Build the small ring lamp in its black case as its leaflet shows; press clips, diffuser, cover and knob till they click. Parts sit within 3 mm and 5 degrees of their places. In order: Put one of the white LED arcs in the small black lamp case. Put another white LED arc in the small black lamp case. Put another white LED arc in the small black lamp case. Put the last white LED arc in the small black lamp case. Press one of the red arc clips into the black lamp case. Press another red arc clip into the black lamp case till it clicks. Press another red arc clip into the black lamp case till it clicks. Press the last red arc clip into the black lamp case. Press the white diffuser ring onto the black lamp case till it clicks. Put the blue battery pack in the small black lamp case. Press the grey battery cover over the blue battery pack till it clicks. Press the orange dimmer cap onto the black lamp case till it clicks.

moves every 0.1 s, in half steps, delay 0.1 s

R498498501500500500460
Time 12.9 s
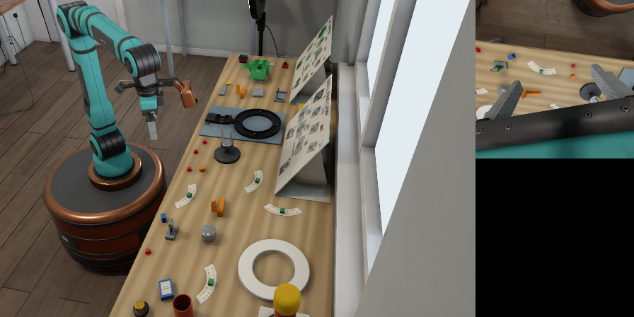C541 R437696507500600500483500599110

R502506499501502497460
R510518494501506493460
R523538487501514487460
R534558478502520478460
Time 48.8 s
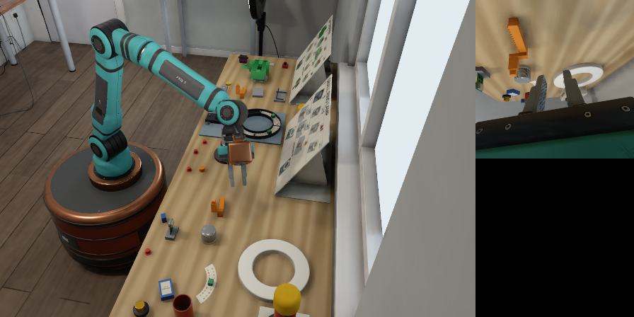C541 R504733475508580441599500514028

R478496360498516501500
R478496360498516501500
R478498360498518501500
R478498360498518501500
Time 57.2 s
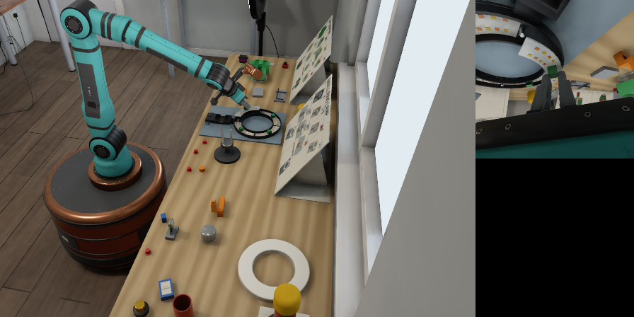C541 R514747613551579534445500583013

hold
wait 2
R500502500
R500506500
R498510501
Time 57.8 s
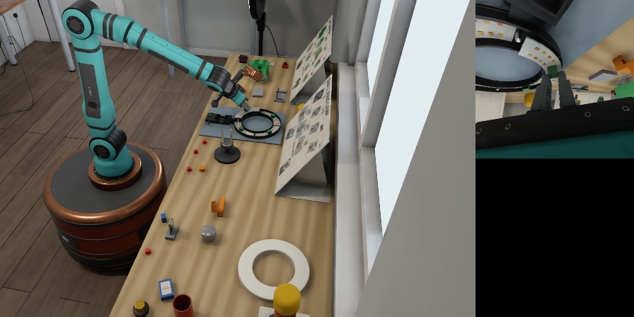C541 R514748614550579534444500583013

R498512501
R498512501
R498512501
R498510501
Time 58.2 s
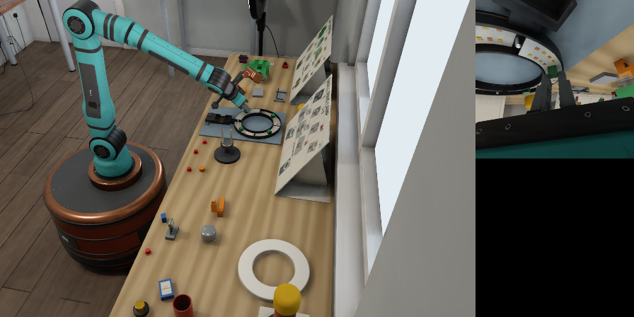C541 R514750614550579534444500583013

R498506501
R498504501
hold
hold
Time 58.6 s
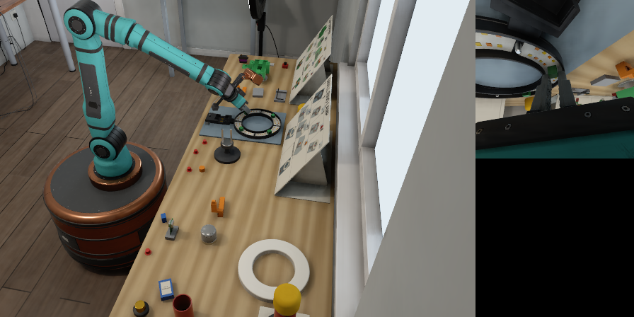C541 R514752614550579534444500583013

hold
R498500501498500501514
hold
hold
hold
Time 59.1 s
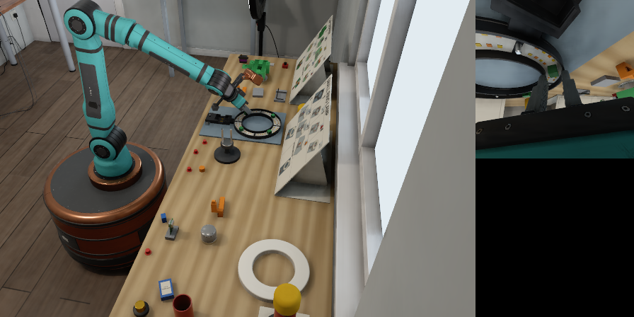C541 R514752614550580534444500583023

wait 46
R498490501500500500500
R498470501500502500500
R487458488500510500500
R468448463500522500500
R443450434500534500500
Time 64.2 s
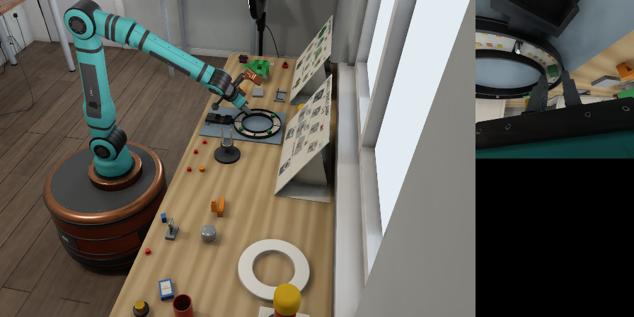C541 R514749613551580532447500585027

R432480417499542503500
R429496410499546503500
R426500407499548503500
R423500406499548503500
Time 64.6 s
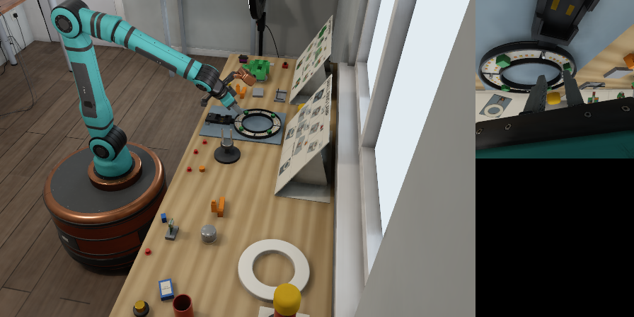C541 R503745599556581520468499595027

R422498404497548503500
R422500404497548503500
R422500404497548503500
R422500404500548504500
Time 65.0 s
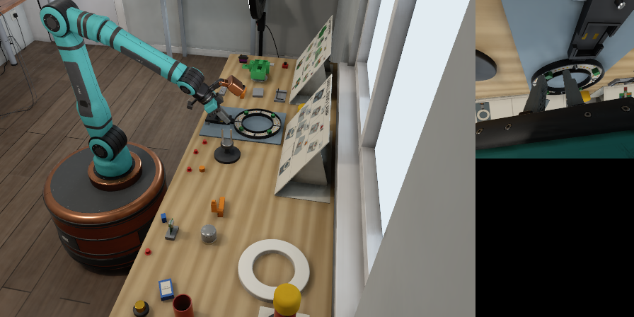C541 R490745583558582504495499600027

R422500404500548504500
R421502405500548504500
R421504405498548505500
R421508407498546505500
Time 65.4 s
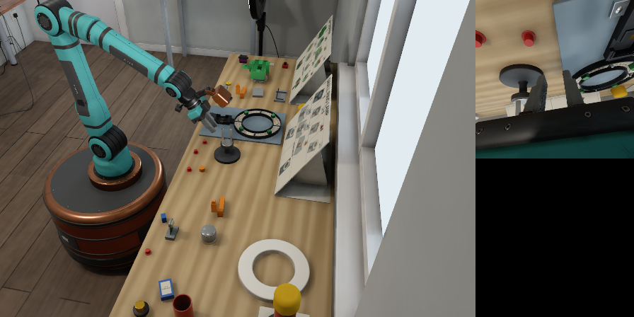C541 R479745569556583491519499598027

R425514411499546503500
R438522426499540503500
R455530447499532503500
R474528467499520503500
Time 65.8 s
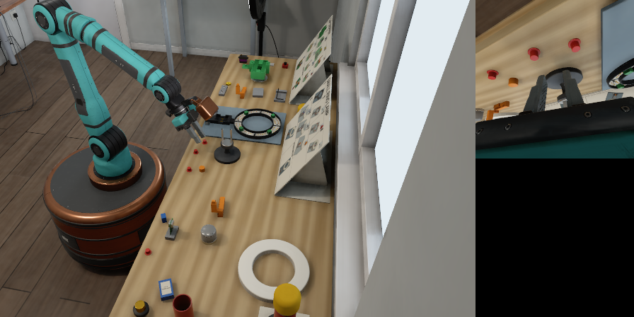C541 R467747555550583477543499590027

hold
R493508494
hold
hold
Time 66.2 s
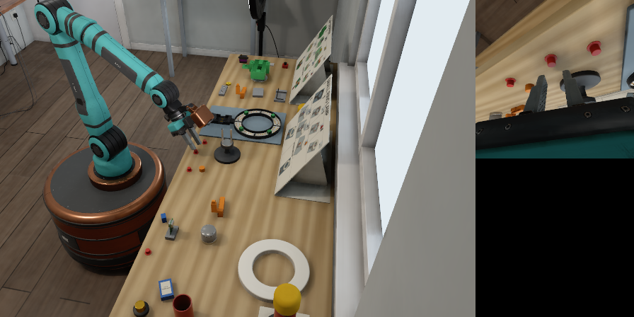C541 R464751550547584473551500586027

hold
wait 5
R500512500
R500524500
R498532501
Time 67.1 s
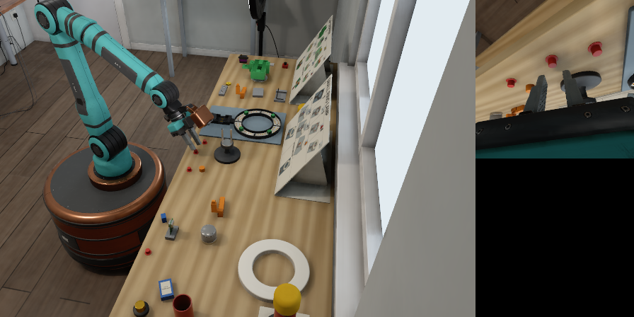C541 R464752550547584472551500586027

R498530501
R496520501
hold
hold
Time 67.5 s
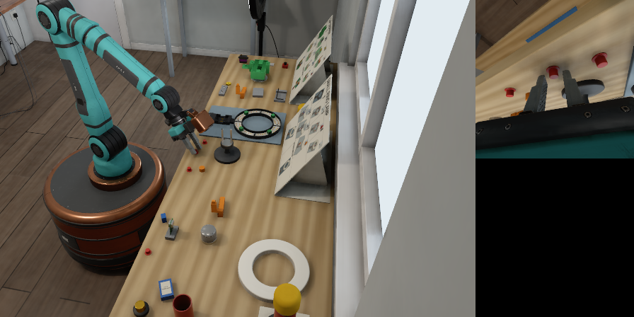C541 R464757550547584472551500586027

hold
R498498501500500500473
hold
hold
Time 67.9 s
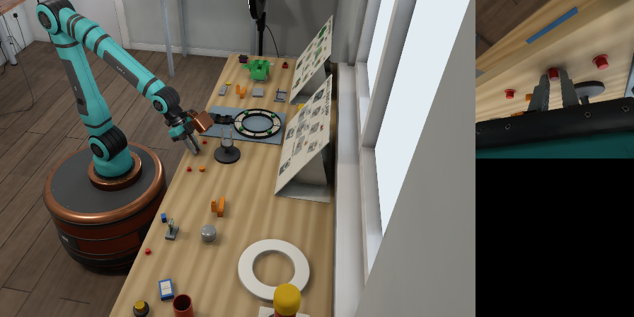C541 R464757550547584472551500586013

hold
R498494501
R501480502
R506464509500498500500
R522446528500492500500
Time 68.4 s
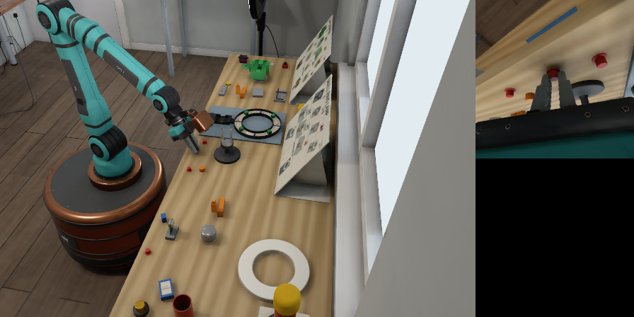C541 R464756551547584472551500586013

R542440550500488500500
R562446572500484500500
R574460587500482500500
R581474594499480498500
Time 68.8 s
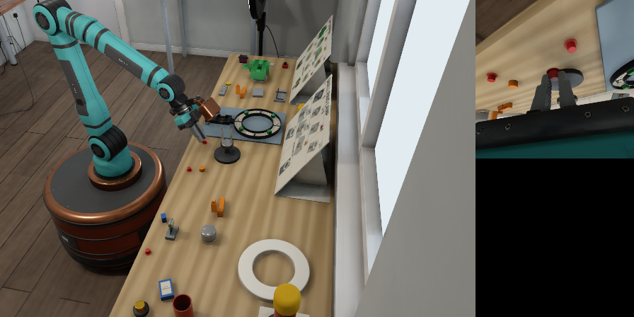C541 R473746561548584476544501590013

R584484600502480499500
R584490602502480499500
R584496602502480499500
R584500602501480497500
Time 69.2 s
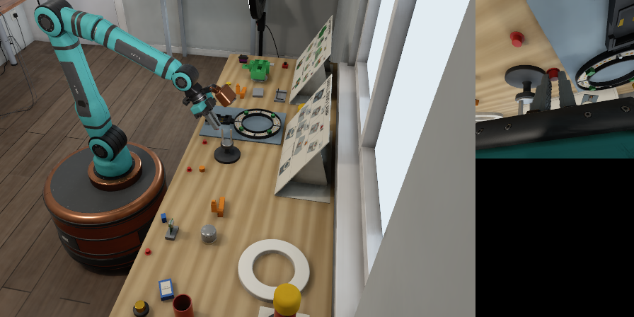C541 R485744575550584480535501594013

R584502600501480497500
R579510595502482499500
R574516587502482499500
R555526566502486499500
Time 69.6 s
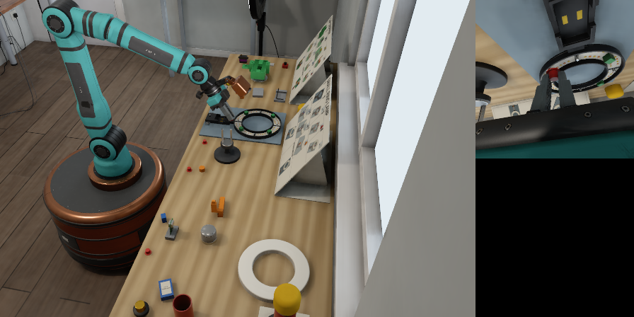C541 R499745592552584486525501597013

R535528544502488499500
R518520523
hold
hold
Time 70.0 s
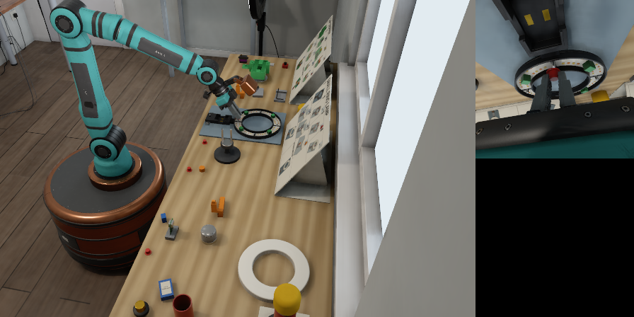C541 R506750599553584490519500598013

R498500501
hold
hold
R498500501
R498504501
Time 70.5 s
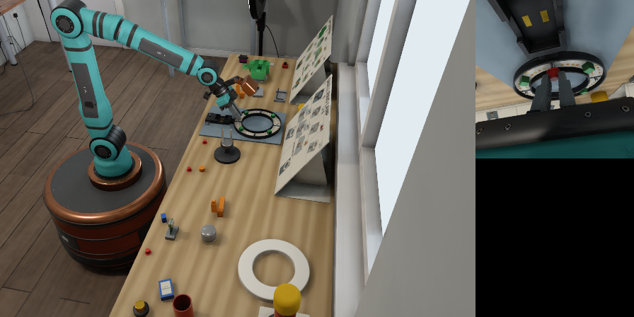C541 R506750599553584490519500598013

R498508501
R497508499
R497510499
R497512499
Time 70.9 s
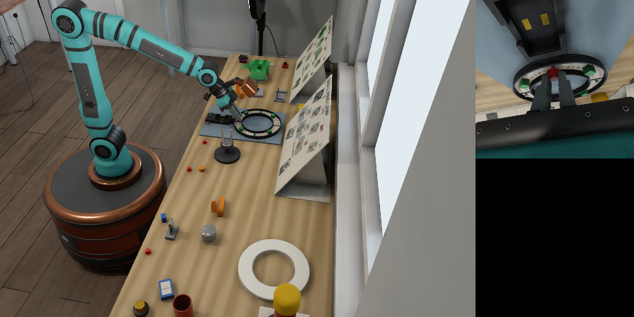C541 R506752599553584490519500598013

R498516501
R498516501
R498512501
hold
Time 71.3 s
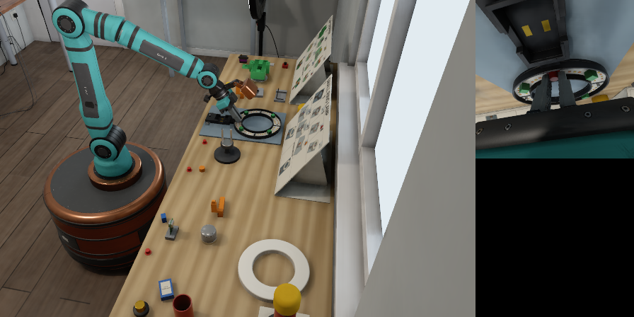C541 R506754599554584490519500598013

R498502501
R498498501
R498496501
hold
hold
